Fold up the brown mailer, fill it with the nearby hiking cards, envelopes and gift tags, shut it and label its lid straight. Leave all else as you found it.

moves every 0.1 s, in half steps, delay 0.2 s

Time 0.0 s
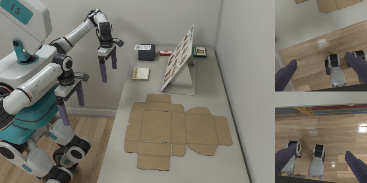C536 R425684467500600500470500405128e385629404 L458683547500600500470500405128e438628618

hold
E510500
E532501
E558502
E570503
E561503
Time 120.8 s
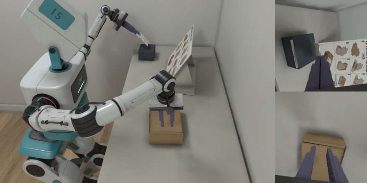C536 R527687450508598520400507507028e458632398 L500674658579560488560420493000e406686631

L526492379494490514500e510490504
L526490377494492514500e516474511
L526490377494492514500e528460513
L528490377494490514500
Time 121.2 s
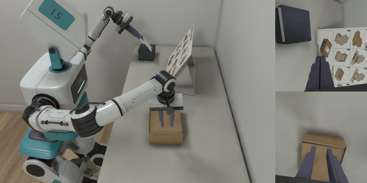C536 R527688450508598520400507507028e458632398 L506672632574567492568426501000e408684632

L526488377494490514500
L526490377494492514500
L526490377494492514500
L526490377492490514500
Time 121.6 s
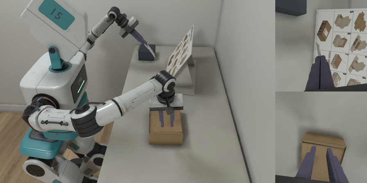C536 R527688450508598520400507507028e458631398 L512670605566575495575434509000e417669635

L526490377494490514500
L526490379494492514500
L526490379494490514500e582400457
L524492379494490512500e578404445
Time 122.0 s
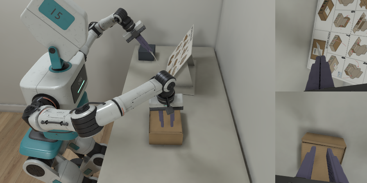C536 R527688450508598520400507507028e458631398 L517668579558581497581443517000e435648631

L520494379494492510500e574418437
L516502379496496506500e569432430
L514504380500502494500e559444430
L512508380505508484500e553454430
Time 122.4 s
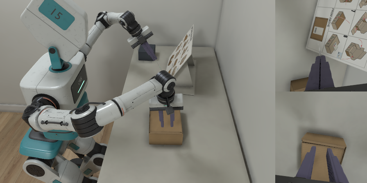C536 R527688450508598520400507507028e458632398 L522667549552585498583450524000e452629617

L508512378507512480500e551458424
L504516378507512478500e549460416
L504516378507512478500e545464406
L502518380507512478500e542470395
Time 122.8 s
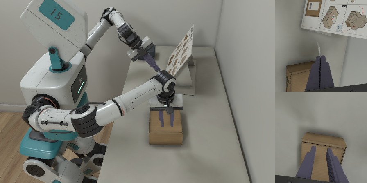C536 R527687450508598520400507507028e458631398 L524670525562579498578439516000e464619599

L502518380507512480500e538476387
L502516380507512480500
L502516380507512480500
L502516382507512480500
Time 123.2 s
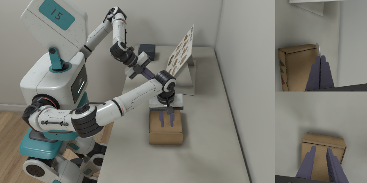C536 R527687450508598520400507507028e458632398 L524674499573568497568427506000e472613574

L502514394507510482500
L501512414505508484500
L502506452e496502450
L501500484500502498500
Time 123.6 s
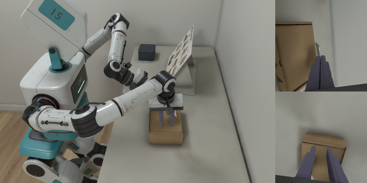C536 R527688450508598520400507507028e458632398 L525677476581558495558419497000e475615550

hold
L500500502
hold
hold
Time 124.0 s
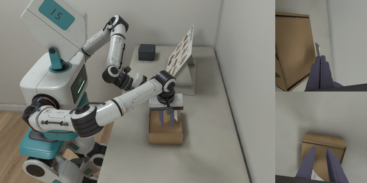C536 R527688450508598520400507507028e458632398 L525677474582558495558418497000e474614548

hold
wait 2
L504524504
L506544506
L498542504
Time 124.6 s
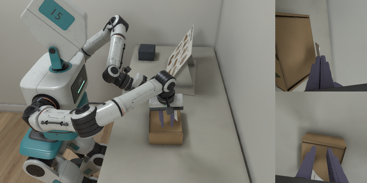C536 R527687450508598520400507507028e458632398 L525678474582558495558418497000e475615548

R500500504 L486530501
R505504520502500502500 L480528501
R513510540502498504500 L482530501
R518516557500498504500 L484532501
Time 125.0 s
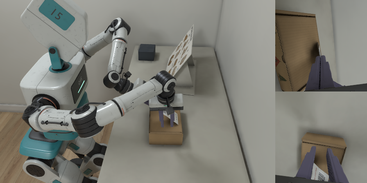C536 R528688452508598521400506507028e459632399 L523687475582558495558418497000e477618546

R522518567500500504500 L486532501
R522518569500500506500e532504569 L488528500
R520520565500500506500 L492524500
R514524551 L496522502
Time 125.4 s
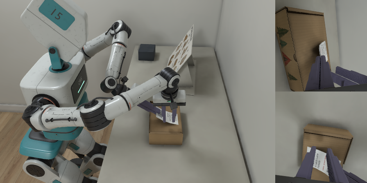C536 R531691464504598521400503506028e466633412 L520693475582558495558418497000e478620544

R509530532500500502500 L498518500500500500516
R503530514
R500528504 L498502500
R498524500
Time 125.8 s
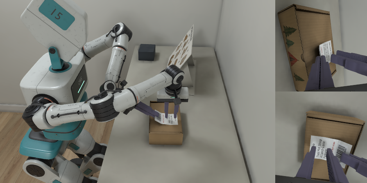C536 R534697473501598520400500506028e470637420 L519697475582558495558418497000e479622542

R500518500
R500510500
L498498500
L484488501
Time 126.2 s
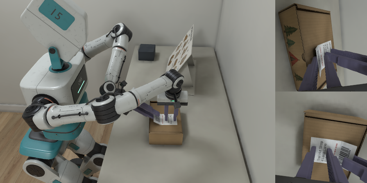C536 R534701473501598520400500506028e470638418 L519697475582558495557418497016e479622542

L468474509500500502534
L474464543500502510500
R500504500 L493462578497502520500e492470616
R496494500 L508460604495502528500e486480658
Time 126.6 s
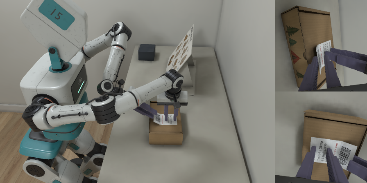C536 R534701473502598521400500506028e470638418 L514694477581559494559419497016e477618548

R486484499 L514458615495504532500e476500673
R464482503 L514458619495504534500e464516669
R448488504 L512458618495502534500e453528650
R456504502 L514456619495502532500
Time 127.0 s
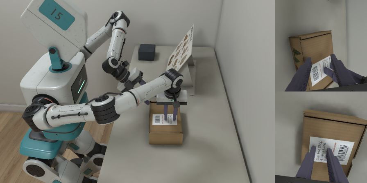C536 R530698474501598520400500506028e468635415 L516683503564576489576435498050e472618584

R472516501 L514458617495502532500
R488520500 L512462605497502528500
R496518500 L509468584497502522500
R500512500 L506482548499502514500
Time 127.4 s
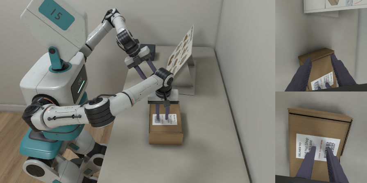C536 R523700474502598520400500506028e466635410 L518675525547587484588453499050e462626607

R500502500 L503496516
R500476498
R496446490500500500522
R490432456498502490500
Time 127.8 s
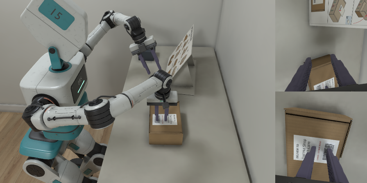C536 R523699474501598520400500506028e466634410 L519672534539591483592460498050e460628610

R483436417497502480500
R478442391495504474500e420468401
R474446383495504470500e408478399
R472448379493502470500e403494404 L500500502
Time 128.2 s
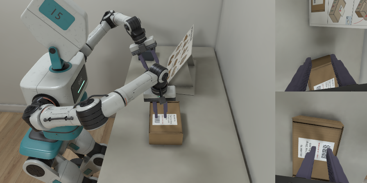C536 R520685458515597518401514508028e454627396 L519672534539591483592460498050e460628610

R474452379493502472500e403508414
R476456393493504476500
R481464413495504482500
R490480450496502490500
